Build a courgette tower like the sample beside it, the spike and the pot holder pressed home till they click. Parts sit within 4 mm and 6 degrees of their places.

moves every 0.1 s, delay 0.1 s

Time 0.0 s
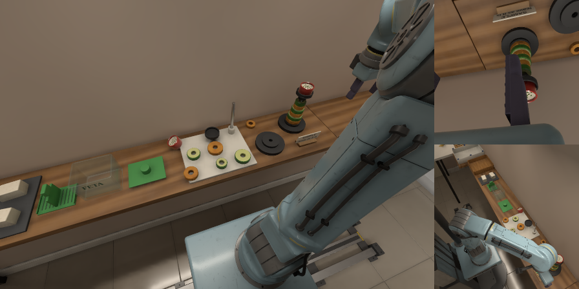C551 R593582359500600499405500468072e552518290

hold
B500504500
B500514500
B500527500
B500539500
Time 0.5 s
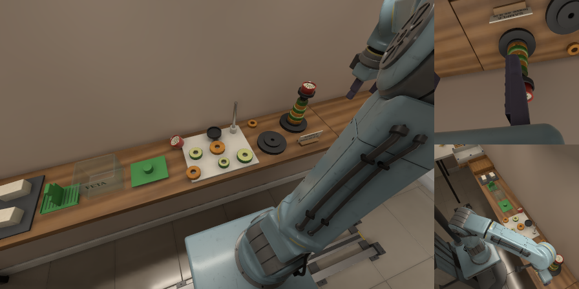C551 R593582359499600499405499468072e551518290

B500549500
B500556500
B500559500
B500559500
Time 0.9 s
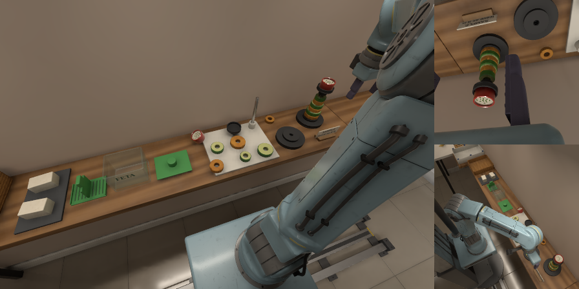C551 R593582359500600499405500468072e555518291

B500556500
B500548500
B500538500
B500528500
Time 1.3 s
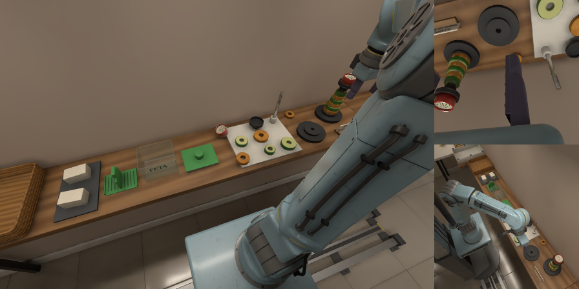C551 R593582359500600499405500468072e552518290

B500515500
hold
hold
hold
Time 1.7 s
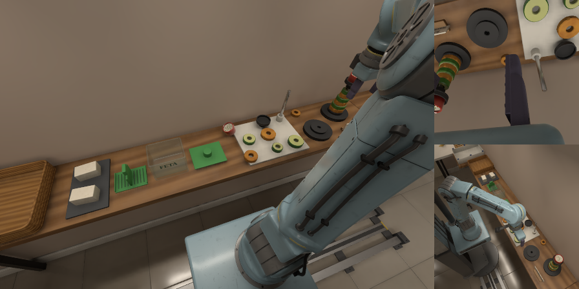C551 R593582359500600499405500468072e551518290

hold
hold
R496503507499506500500
R491506514498513499500
R489507517496522499500
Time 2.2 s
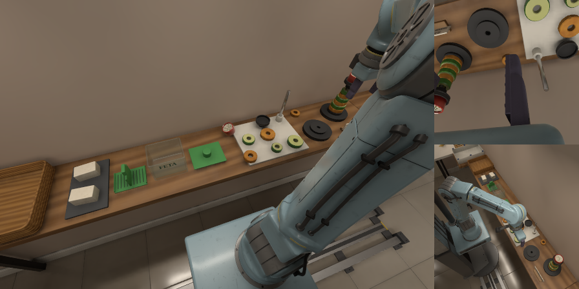C551 R592582360500600499404499472072e552519291

R490506515495530500500
R492506513494534500500
R492505511494535501500
R492505511495535502500
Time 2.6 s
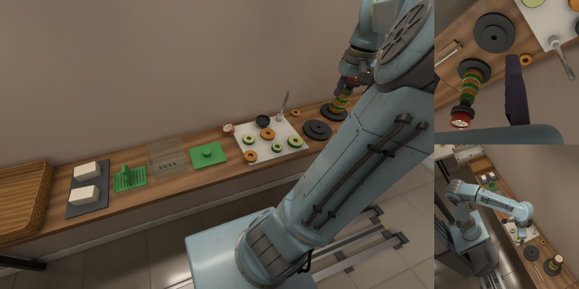C551 R588585366499600491401500513072e556521297

R492505511495535503500
R491505512495535504500
R491505511495536504500
R491504512496535505500e509506510
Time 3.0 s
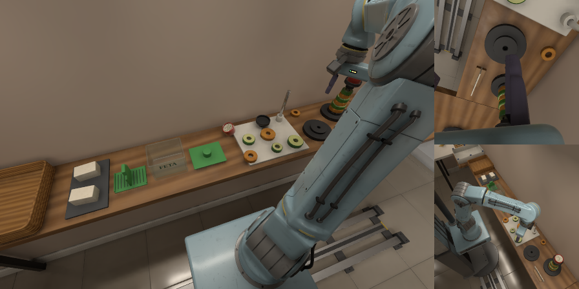C551 R584587372487598487426500567072e560524305

R491504512496535505500
R492504512497535506500
R491504513498535506500
R492504514499536506500
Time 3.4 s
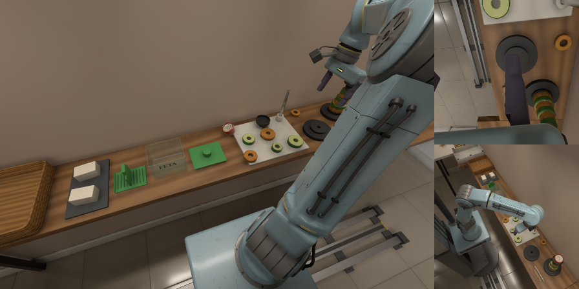C551 R580589376475596491465500594072e562525307

R492505514500535506462
R492504514501535506500
R492503514502535506500
R492504514502535506500
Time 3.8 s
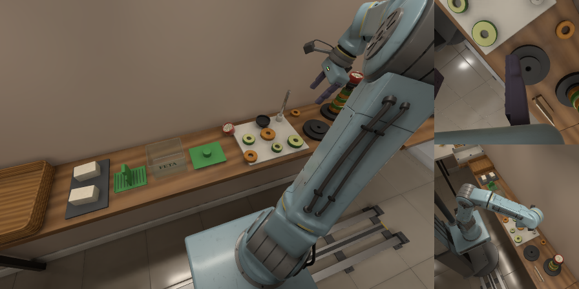C551 R576591384465593509525500597056e559524307

R493504514503535506500
R494504514504535505500
R494504514504535505500
R494504516505535504500
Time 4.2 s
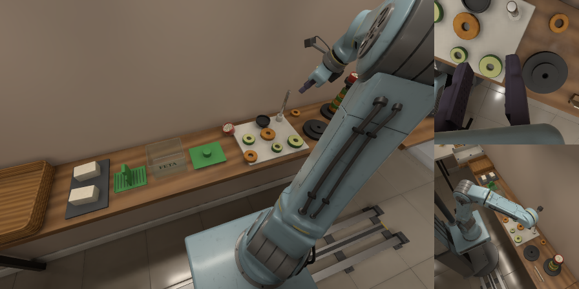C551 R573593390469590532571500570034e553522304

R493505517505532503500
R492506517504523502500
R492506516503514501500e498500503
R495504509501507500500
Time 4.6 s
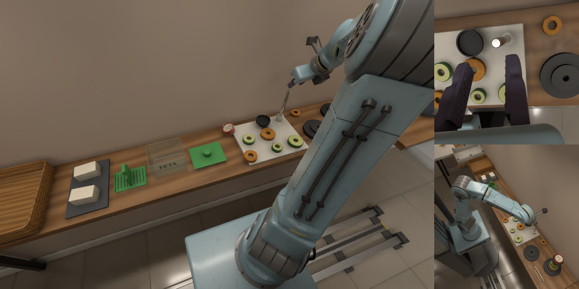C551 R570595397482586548594500535034e550521304

hold
R500500500
hold
hold
hold
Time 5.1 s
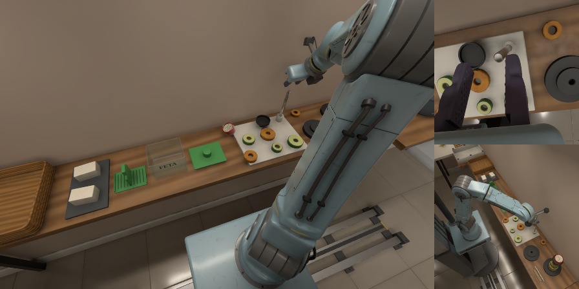C551 R569596399484586549595500532034e550521304

R498509501
R497519502
R497526502
R497528500
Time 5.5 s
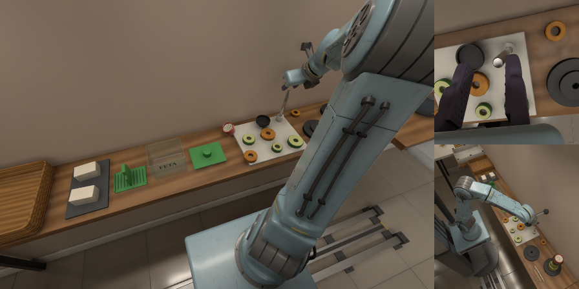C551 R568603399484586549595500532034e551522307

R498524499
R498517499
R498509499
hold
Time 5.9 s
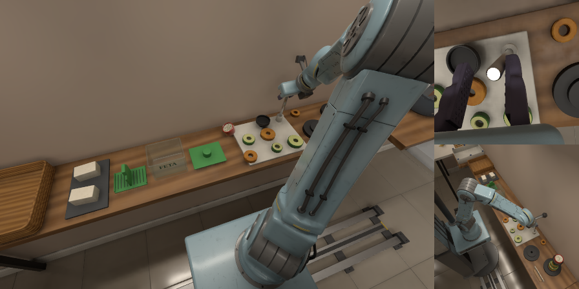C551 R567611399484586549595500532034e553523309

hold
R500499500500500500466
hold
R500500500
hold
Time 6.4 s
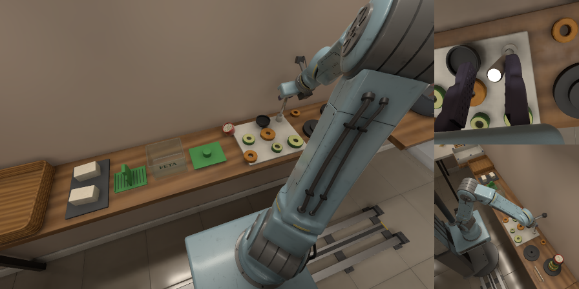C551 R567611399484586549595500532021e553523309

hold
hold
hold
hold
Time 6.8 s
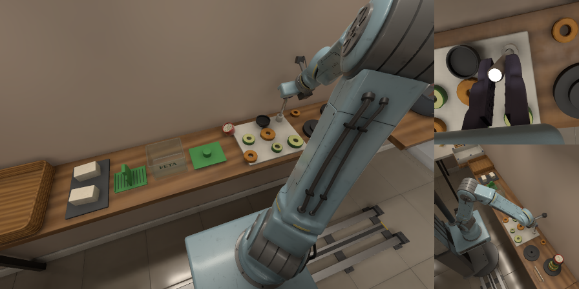C551 R567611399484586549595500532011e553523309

hold
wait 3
R501501501
hold
hold
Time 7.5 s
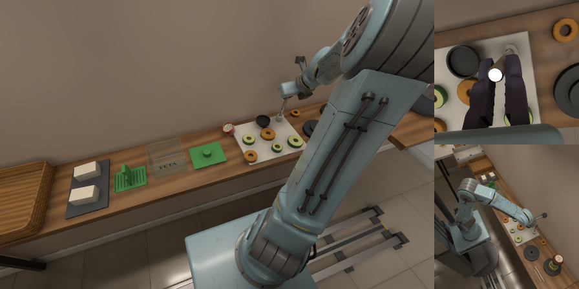C551 R567611399483586548595501532011e553524310

R501501500
hold
R501499500
R501491500
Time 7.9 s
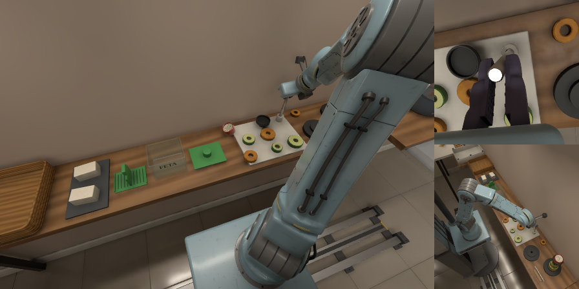C551 R568611399483586548595500532011e553524309

R500482500
R501477499
R504477499
R512481495
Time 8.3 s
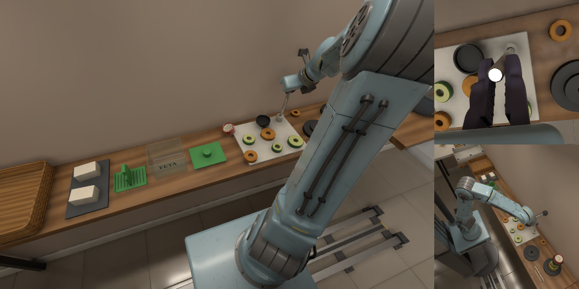C551 R568604399483586548595500532011e551522307

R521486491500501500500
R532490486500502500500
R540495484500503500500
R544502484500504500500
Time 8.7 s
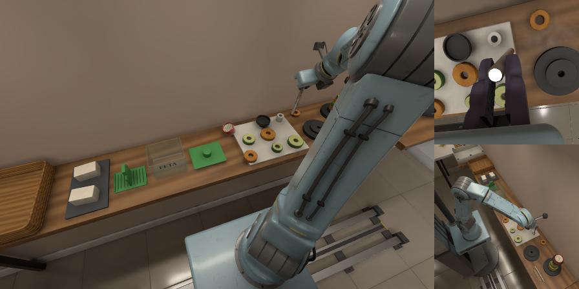C551 R581598393485586549596500529011e553521303

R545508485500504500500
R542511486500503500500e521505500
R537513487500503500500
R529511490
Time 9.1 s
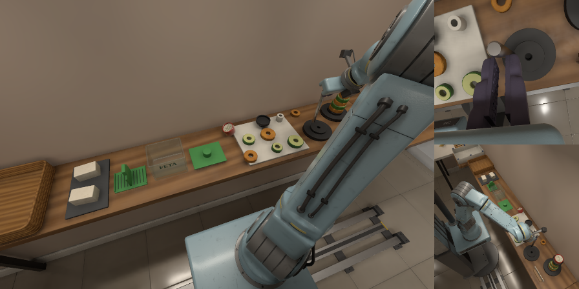C551 R598602388487586550597500525000e559523303

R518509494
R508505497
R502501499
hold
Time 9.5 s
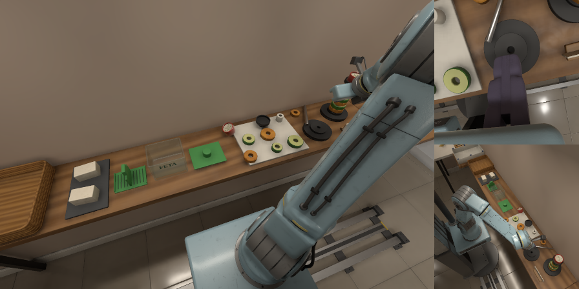C551 R605605385487586550597500524000e564525304

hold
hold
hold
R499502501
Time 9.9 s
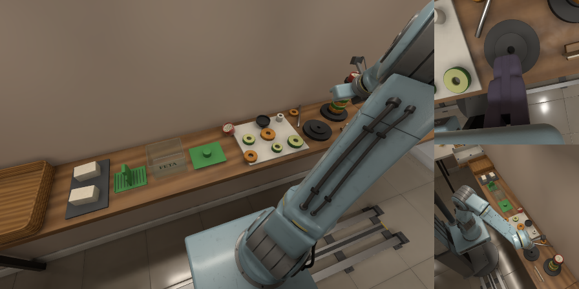C551 R605605385488586550597500524000e564525304

R497508504498502500500
R494514507496505499500
R493517508493509498500
R493517506490512498500
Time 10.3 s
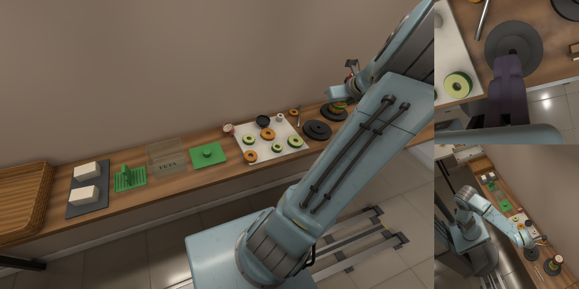C551 R603610388492589545599500517000e562525308

R493517506489513499500
R493517506488514500526
R493516506488514500500
R493515507489514500500
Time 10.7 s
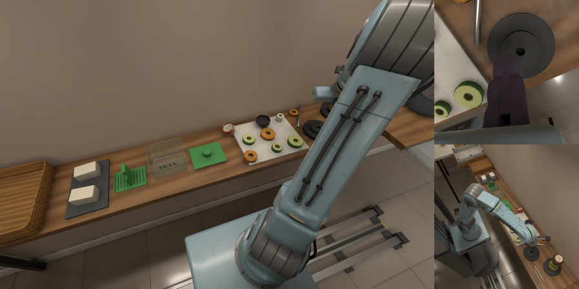C551 R600616390500595531600501499001e559527315

R492515506489514501500
R492516506488514502500
R492516506488514502500
R492515506489514503500
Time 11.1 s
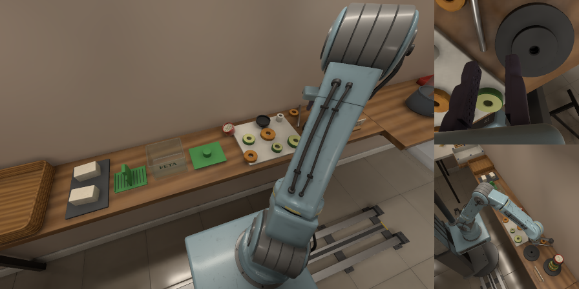C551 R596624393503599511597500475026e554533329

R491515507489513504500
R491516507490512504500
R491516508493509503500
R492514507496505502500
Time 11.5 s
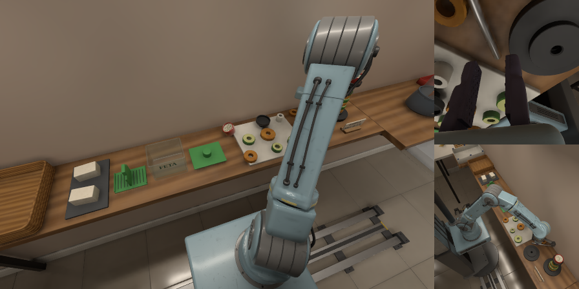C551 R593630396499600498591500459026e553539337

R496509504498503501500
hold
hold
hold
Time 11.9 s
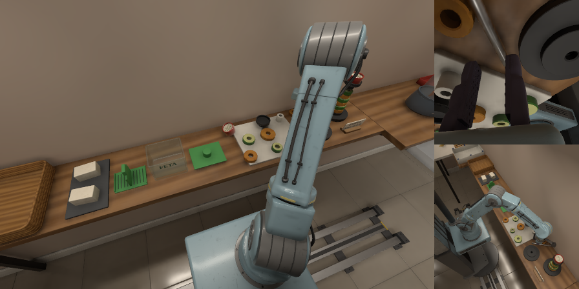C551 R591633397497600495590500455026e552542341

R499500500
hold
R498499500
hold
hold
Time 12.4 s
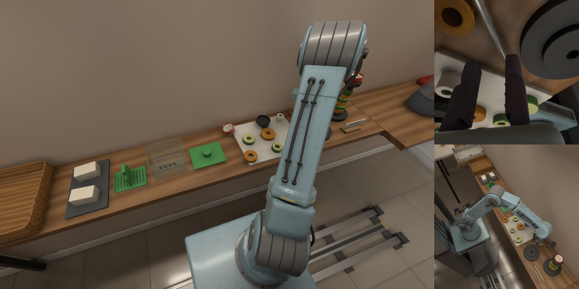C551 R591633397497600495590500456026e552542341

hold
R501507502e505503502
R502514504499500500500
R502518504
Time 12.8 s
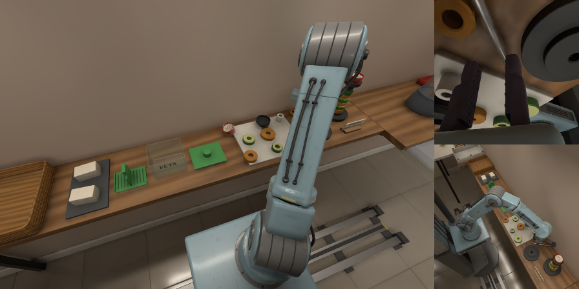C551 R591635398498600495590500456026e553542341

R499519503499500501500
R498516501
R499512501499500501500
R499506500
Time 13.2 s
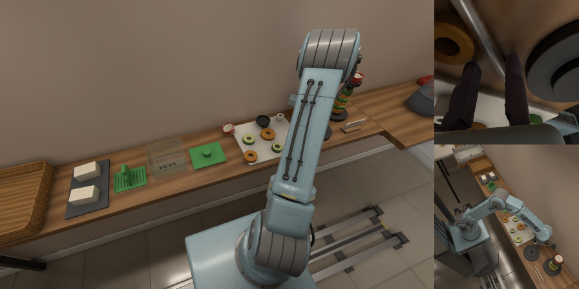C551 R591642399496600493590500456026e555547345

hold
hold
R500500500500500500474
R500500500
hold
